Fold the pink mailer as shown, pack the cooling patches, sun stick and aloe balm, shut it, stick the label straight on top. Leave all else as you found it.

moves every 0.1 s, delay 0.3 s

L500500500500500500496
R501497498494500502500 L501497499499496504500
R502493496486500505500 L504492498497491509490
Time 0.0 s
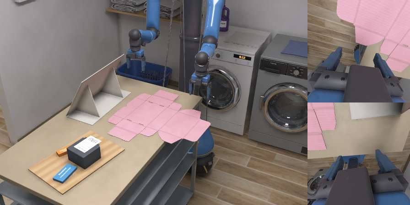C532 R469762782500600500408500540094e496727853 L564765698500600500408500540094e586716774

R504489494484500506500 L507487497495485515500
R505487492488501506500 L509483496494481520484
R505487491492501505500 L510481495493479523500
R505488489494500504500 L510481493493478523494
R504488489496500503500 L510481492493477523500
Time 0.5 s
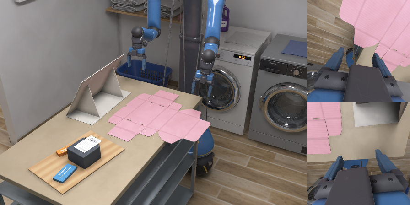C532 R470759780494599484408501540094e499727861 L566762697487599495404489527084e589718777

R504487489496501503500 L510480491493478523494
R504487490496501503500 L511479492493478523500
R505487490496500503500 L512478492493478523494
R505487490496500503500 L513478493493478523500
R505487490496500503500 L514479493493477523493
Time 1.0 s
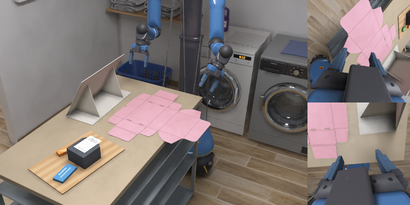C532 R473752774486595473409498541094e499727861 L572749693452581466417445489066e598723789

R504487490496501503500 L514479492492477522500
R504487489495501504500 L514478491492478522497
R503488490497500503500 L514481493493481520500
R503491493503500501500 L511485495495485516500
R502495496505500500500 L507491497497490510500
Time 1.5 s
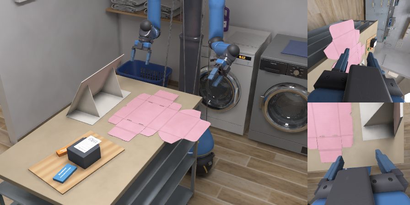C532 R476744768480592465410496542094e499727859 L580737689445550433458414471050e600726803

R501498498 L503497499
hold
hold
hold
hold
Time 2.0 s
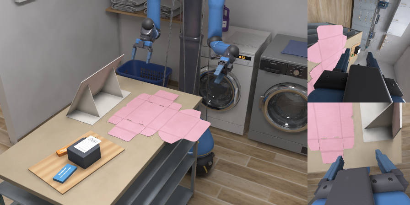C532 R477741765478592468410493542094e498727853 L584732687450534420482406471050e599727811

hold
R500503500e500503499 L500503499e500504500
R500509500e500509499 L500509499e500509500
R500514500e500515499 L500514500e500515501
R500519500e500519500 L500519500e500519501
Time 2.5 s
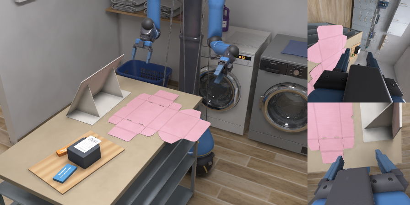C532 R477741765478592468410493542094e498727853 L584732687450534420482406471050e599727811

R500524500e500521501 L500524500e500521501
R500526500e500521502 L500526500e500521502
R500523500e500520501 L500522500e500520501
R500520500e500520500 L500520501e500520501
R500519500e500520500 L500520501e500520501
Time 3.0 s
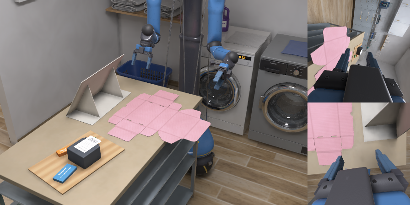C532 R477752765478592468410493542094e498736853 L584743687450534420482406471050e599736811

R500518501e500520499 L500518500e500520500
R500519501e500520499 L500518500e500520500
R500520500e500520500 L500520500e500520500
R500521500e500520500 L500521500e500520501
R500520500e500520499 L500520500e500520501
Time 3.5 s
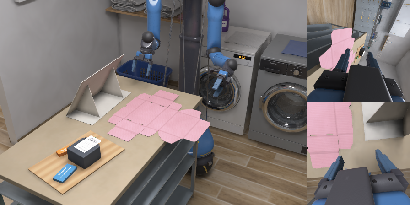C532 R477763765478592468410493542094e498747854 L584754687450534420482406471050e599747811

R500519500e500520499 L500519500e500520500
R500519500e500520499 L500519500e500520500
R500519500e500520499 L500519500e500520501
R500519500e500520499 L500519500e500520501
R500519500e500520499 L500519500e500520501
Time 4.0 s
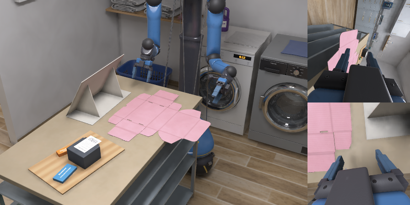C532 R477775765478592468410493542094e498758854 L584766687450534420482406471050e599758811

R500517500e500520498 L500517500e500520500
R500512500e500519497 L500512500e500519500
R500506500e500511497 L500506500e500511500
hold
hold
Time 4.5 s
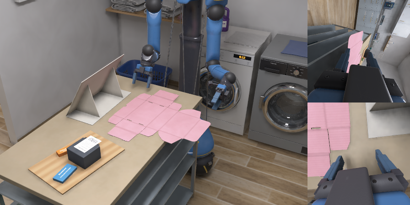C532 R477785765478592468410493542094e498769853 L584776687450534420482406471050e599769811

hold
R500501501
hold
L499504498498500501497
L497511495495500503497
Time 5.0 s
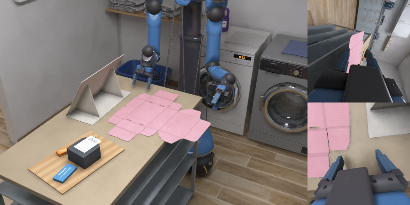C532 R477786765478592468410493542094e498772853 L584777687450534420482406471050e599772810

L495516493494500504500
L495518493493499504500
L496517493493499504500
L497513495495500503500
L495512493493500504493
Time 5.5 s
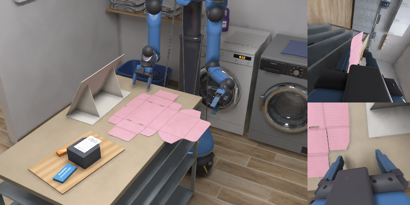C532 R477786765478592468410493542094e498772853 L582782684449526418486404478047e599772811

L491515487489500507500
L488515481489500507493
L486511475491500505500
L485505475495500503497
L487501479498499502500
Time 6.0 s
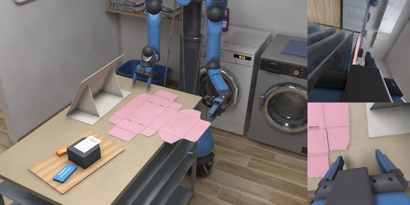C532 R477786765478592468410493542094e498772853 L579790679448508415496400493034e599772808

L491499487
L496499495
hold
hold
L500500500500501499470
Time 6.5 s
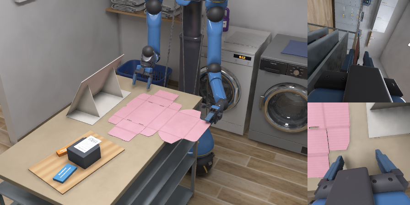C532 R477786765478592468410493542094e498772853 L572792668448499414501400500030e599769795

L500500500
L501499500500500500500
hold
hold
hold
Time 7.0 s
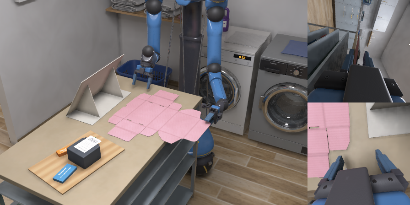C532 R477786765478592468410493542094e498772853 L572792668447500415500400500023e599769794

hold
hold
L505500501500501500500
L511500502500504500500
L520500504500507500500
L527500505500509501500
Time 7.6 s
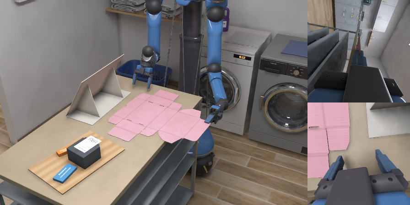C532 R477786765478592468410493542094e498772853 L573792668448500415500400500002e599769794

L530499505500510500500
L530499506500510500500
L530500507500510500500
L528500508500511500500
L521499507501509500500
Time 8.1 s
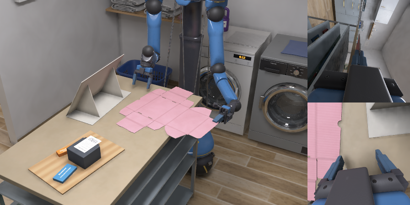C532 R477786765478592468410493542094e498772853 L586792670434500425500400501002e605767789

L513499504501505500534
L505500502
hold
hold
hold
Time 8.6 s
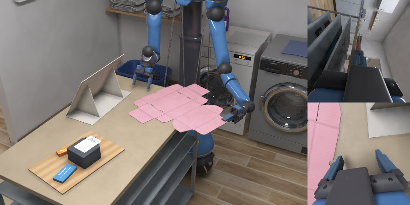C532 R477786765478592468410493542094e498772853 L597792674423500436500400500002e613763780

hold
hold
hold
L509499508
L519498516500500499508
L526494521504500495500
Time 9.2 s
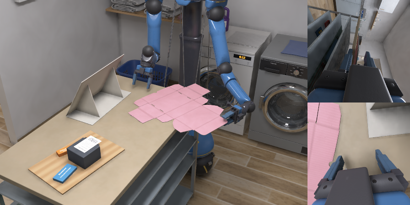C532 R477786765478592468410493542094e498772853 L597792674423500436500400500036e614763780

L528487523508500490512
L524477520511500487500
L518469516512500486510
L513471511510500488500
L508478507507501492500
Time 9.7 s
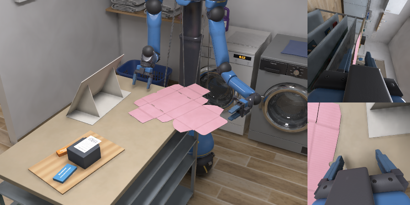C532 R477786765478592468410493542094e498772853 L608790682424510436492401494040e614766788

L504488503503501496500
L502496501
L500499500500500500500
hold
R500499500
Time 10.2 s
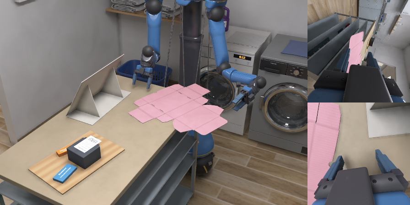C532 R477786765478592468410493542094e498772853 L614777688428534440474406478050e615767791

R500496500e500497499 L500497500e500497500
R500491500e500491500 L500491500e500491500
R500485500e500484500 L500485501e500484500
R500480500e500480500 L500479501e500480500
R500475501e500479498 L500475501e500479499
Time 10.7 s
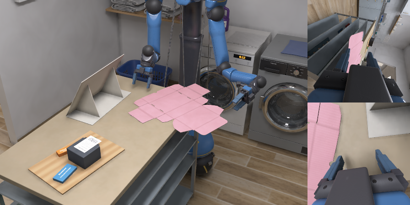C532 R477785765478592468410493542094e498772853 L614776688428534440474406478050e615766791

R500474501e500479497 L500474500e501479499
R500477500e500480498 L500477500e500479499
R500480500e500480499 L500480500e500480500
R500481500e500480500 L500480500e500480500
R500480500e500480500 L500480500e500480500
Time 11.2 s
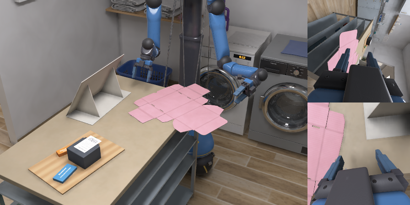C532 R477772765478592468410493542094e498761852 L614763688428534440474406478050e615756791

R500480500e500480500 L500479500e500480500
R500480501e500480500 L500480500e500480500
R500480501e500480500 L500480500e500480500
R500481500e500480500 L500481500e500480500
R500480500e500480500 L500480500e500480500
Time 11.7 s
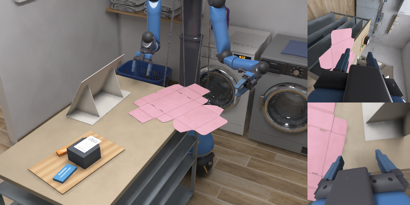C532 R477761765478592468410493542094e498750852 L614752688428534440474406478050e615745791

R500480500e500480500 L500480500e500480500
R500481500e500480500 L500481500e500480500
R500483500e500480502 L500483501e500480500
R500488500e500482504 L500487501e500482501
R500494500e500490503 L500494500e500490500
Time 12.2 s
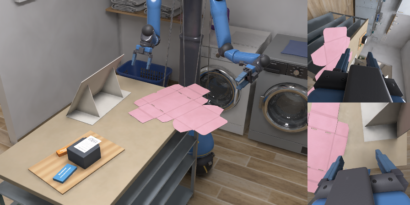C532 R477750765478592468410493542094e498739852 L614741688428534440474406478050e615734790

hold
hold
R500499500
hold
R500499500500500500493
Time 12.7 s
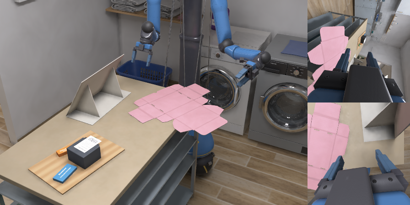C532 R477746765478592468410493542094e498732853 L614737688428534440474406478050e615727791

R503502497501492501500 L492503505501502496500
R506506493502482503482 L481509511502504491500
R508511490504471505500 L470515516504507486500
R511514487505463506487 L462518520505509482500
R513516487505459506500 L458520522505510480500
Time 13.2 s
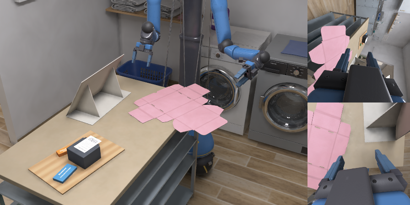C532 R478747764480592467406492534084e498732853 L612738689428538442469407478050e614727791

R514517489505458506489 L459521523505510480500
R513517491505458506500 L460520523505510480500
R513516493505458507488 L460519523505510480500
R512516495504458507500 L460519523506510480500
R510517496504458506489 L461520523506510480500
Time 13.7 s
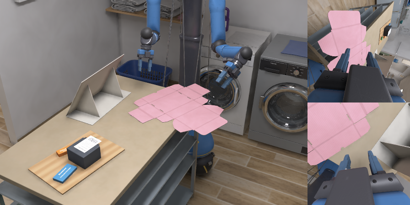C532 R484756758494594466410481462053e498732851 L591749701438567458435427478050e604730798

R508517498505459506500 L461519523505510480500
R507517499505459507488 L461518522505510480500
R506517500505458507500 L461518522506510480500
R504517501505458507491 L462518522505510480500
R501516500505458507500 L462518522505510480500
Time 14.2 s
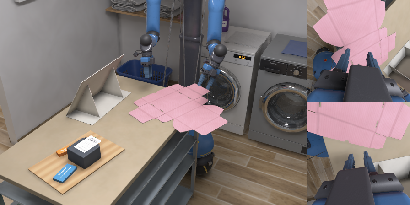C532 R490765755506597476468479408023e497731846 L568760713463590476409460487050e597731803

R499516501505459507493 L463517522506510481500
R498513500504464506500 L468513519505509483500
R498511500503472504500 L474510514503507487500
R498506500502483502500 L485506509502504493500
L495502504
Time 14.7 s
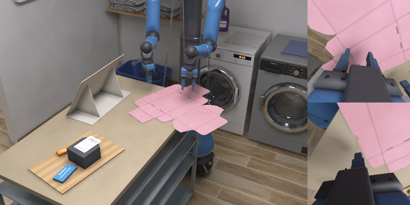C532 R491775755506599491546489412000e496730840 L547770725497599489400498504050e589730800

R501499501500499501500 L500500501500500500500
L501499500500500500500
L500500500500500500485
R500508500501500501500 L498511496502500502500
R501519501503500503500 L496526493504500503475
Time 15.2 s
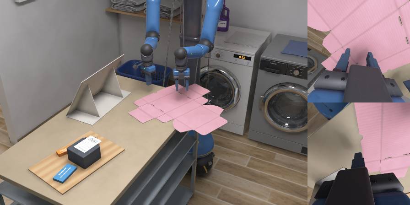C532 R491777755505600495564493424000e496729837 L542772728507599492401507509050e583729797

R503525501505501503500 L496534492505500504500
R503525500504501503500 L497535492504500504487
R502521500503500503500 L498529494502500503500
R502515501502500502500 L498521497502500502500
R501511501501500501500 L499516499
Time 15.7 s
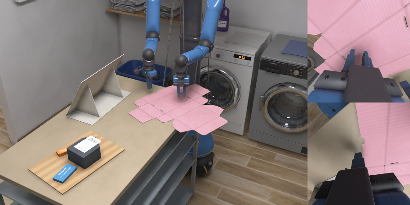C532 R491786756501600500564500423000e497729836 L541784726502600498400503509020e583728795

R500510501 L499514500
R501507499 L500510500
R504503494
R504501492 L500511501
hold
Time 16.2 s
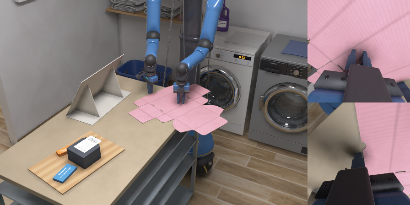C532 R492793756498600503564503423000e497728834 L540793724500600500400500509020e582727791

R500499495
R500495495
R501491495499500498500
R501488495498500497500
R502485493496500495500
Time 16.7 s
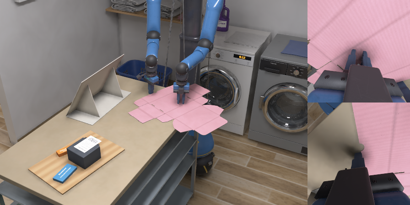C532 R493793755498600503564504423000e498728832 L540793724500600499400500509020e581727791

R504482492494500493500
R506481489493500492500
R508481487493500491500
R510482485493500491500
R512484482493500491500
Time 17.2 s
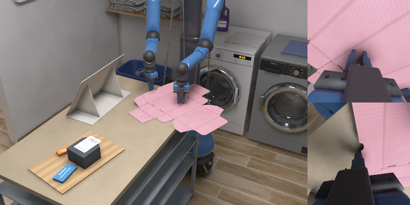C532 R494786754506600497564494423000e497728834 L540793724500600500400500509020e581727791

R513488478494499491500
R514493474494499492500
R513499470494500492500
R511503467495500492500
R509507466495500493500
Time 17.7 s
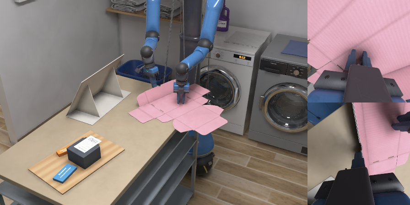C532 R500777746522597486562475426000e496728833 L540793724500600499400500509020e581727791

R508511467494500494500 L500511501
R507515471493500495500
R506518475493500495500
R505519480
R503518485498501499500
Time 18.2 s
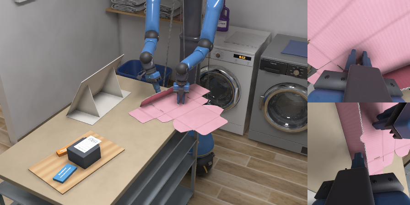C532 R506780731534591477559460429000e495725824 L540793724500600499400500509020e581727791

R502516490
R500513495
R496504501503500502500
R490491508506500504500
R483484516508500505500
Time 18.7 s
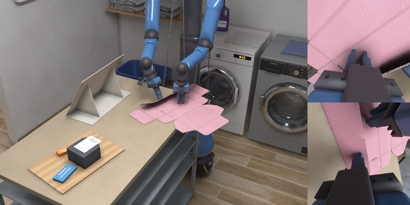C532 R509785724538588471557453432000e495722819 L540793724500600499400500509020e581727791

R477482522509500507500
R473488527508501508500
R470497531507501509500
R477502523506501507500
R490502509
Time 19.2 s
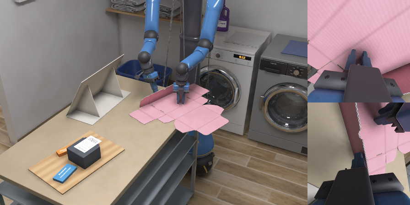C532 R501778733529594481560466428000e494724822 L540793724500600500400500509020e581727791

hold
hold
hold
hold
hold
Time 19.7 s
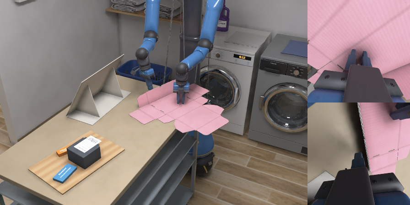C532 R493778741522597486562475425000e493726827 L540793724500600500400500509020e581727791

R499502496
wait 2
R499499498500500500510 L501509501
R498486500500500500506 L501501501
R497473500501500499520 L501492501
R499470496503499496500 L500481500
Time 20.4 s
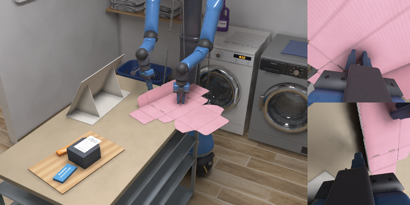C532 R493778740522597486562475425000e493726827 L540793724500600500400500509020e581727791

R503474491504499494538 L500473501500500500509
R505490488505499493500 L500472501
R505509487505499492500 L500473501500500500521
R506525487504499494500 L500475500
R506535489502499496507 L500477499500500500524
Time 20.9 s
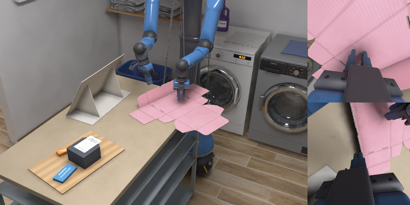C532 R493766738526596489561475425002e492724822 L540786724500600500400500509020e582727792

R506532492 L500481499
R505524495500501500460 L500486500
R503512498 L500493501
hold
L500500501
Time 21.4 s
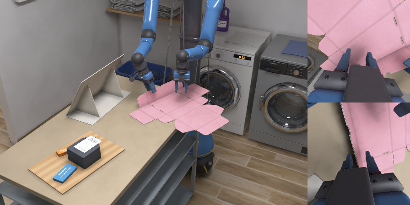C532 R496779732536593496560474424040e490718813 L540772724500600500400500509046e581727791

hold
hold
R500501501
R502501506500504500500
R505501512500509500500
R510501520500516501500
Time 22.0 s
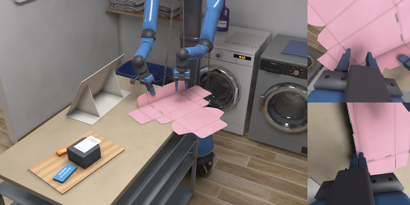C532 R497781731536593496559474424006e490718812 L540770724500600500400500509046e581727791

R514501527501522501500
R517501529501524500500
R519501528500524500500
R521501526500524500500
R522501525501524499500
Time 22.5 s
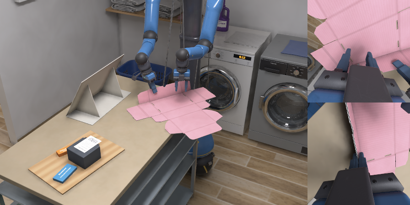C532 R501781739533593487540474412006e493725826 L540771724500600500400500509046e581727791

R524501523501524499500
R526501521501524499500
R527501520500524499500
R528501518500524499500
R530501516501524499500
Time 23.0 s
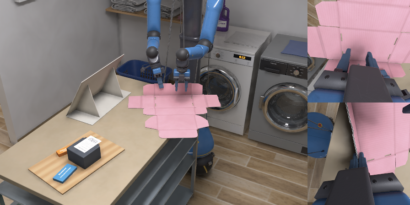C532 R512781754524593474497474404006e499732849 L540771724500600500400500509046e581727791

R529501514501523499500
R522501509500517499500
R514501505500510499528
R507501503501505499500
hold
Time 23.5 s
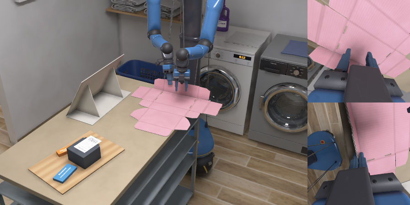C532 R527781763509593466454474415006e499732860 L540770724500600500400500509046e581727791

hold
R501500500
hold
hold
hold
